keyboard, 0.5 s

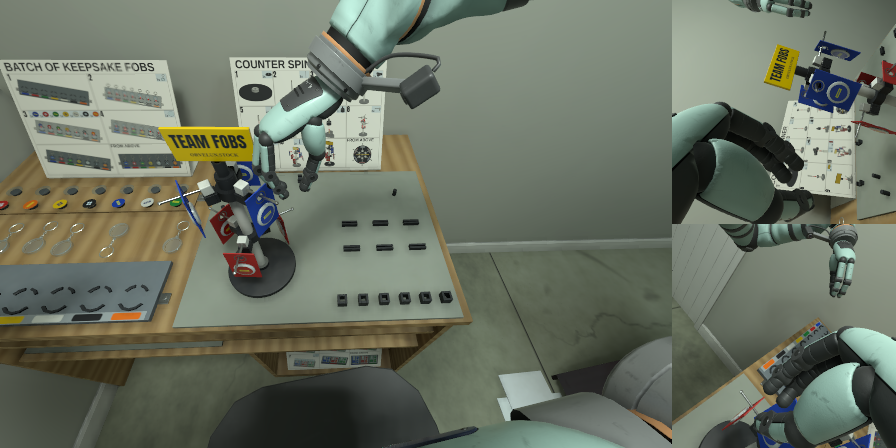R -47 220 227, -3 99 -13, -96 -7 -27, 13, tips 13 27 105, 20 52 106, 5 52 106. L -412 240 151, 10 80 59, -78 43 -45, 14, tips 12 -26 105, 20 -53 106, 6 -53 105. Base. Head -10 48. Camera 551, 1 79 61, 100 -2 0

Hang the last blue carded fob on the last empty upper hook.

R> d109 f16 s5 k18 e11 l6
